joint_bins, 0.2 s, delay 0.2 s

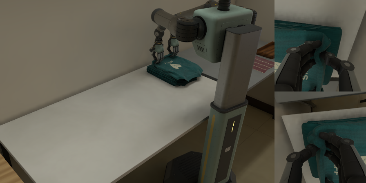R joints 91 12 -127 55 -57 18 -52, 674 -172 112, 5 0 -100, -98 -20 -5, 3, tips 0 -7 142, 23 6 144, 0 14 147, -23 7 145. L joints 90 -7 -129 51 -56 21 -13, 636 4 109, 4 -1 -100, 98 20 4, 3, tips 0 7 142, 23 -7 145, 0 -14 148, -23 -8 145. Torso joints 845. Base. Camera -1066 1262 1064, 73 -46 -51, -52 -85 2

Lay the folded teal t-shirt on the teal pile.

119 116 128 99 121 138 114 0 128 128 128 128 128 128 128 128 128 128 128 128 121 120 120 106 129 142 122 0 128 128 128 128 128 128 128 128 128 128 128 128 127 128 128 128
